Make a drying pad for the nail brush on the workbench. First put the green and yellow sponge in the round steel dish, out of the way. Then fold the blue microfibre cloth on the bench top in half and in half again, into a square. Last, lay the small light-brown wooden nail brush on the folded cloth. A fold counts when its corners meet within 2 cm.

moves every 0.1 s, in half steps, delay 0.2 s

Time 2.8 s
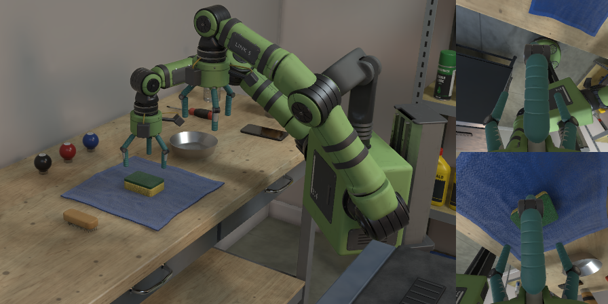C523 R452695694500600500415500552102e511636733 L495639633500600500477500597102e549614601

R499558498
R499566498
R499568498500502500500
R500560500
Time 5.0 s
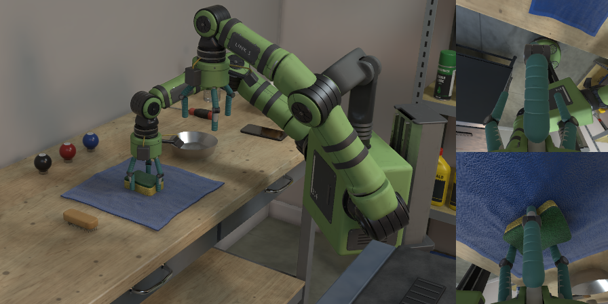C523 R452710694500600500415500553067e508641735 L495639633500600500477500597102e549614601

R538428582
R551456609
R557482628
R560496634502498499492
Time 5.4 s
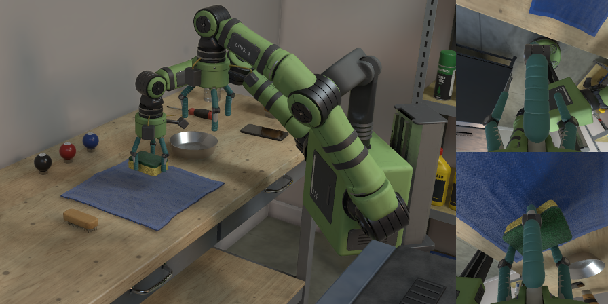C523 R456697701499600500415500553071e513638739 L495639633500600500477499597102e549614601

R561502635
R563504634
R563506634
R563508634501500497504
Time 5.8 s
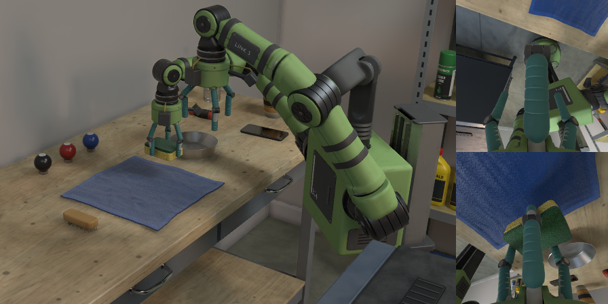C523 R465696722499600500415499552071e525641754 L495639633500600500477500597102e549614601

R562508637501500497504
R562508633501500497510
R559506627
R549506605
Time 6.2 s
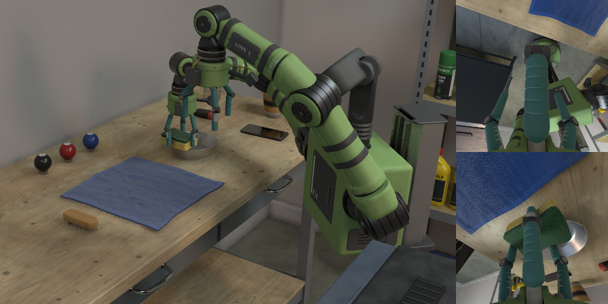C523 R475697743499600499415500552065e537653768 L495639633500600500477500597102e549614601

R533504573502500499490
R520504544e514530508
R512502525e512508505 Le500498500
R509500520e515494506
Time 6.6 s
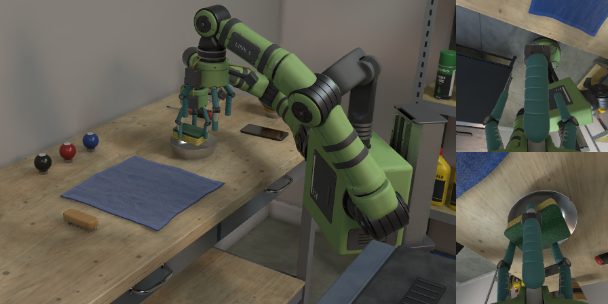C523 R481697758499600499415500552075e543669774 L495639633500600500477500597102e549614601

R509498520502500499500e516490505
R509502516e512494505
R506502511
hold
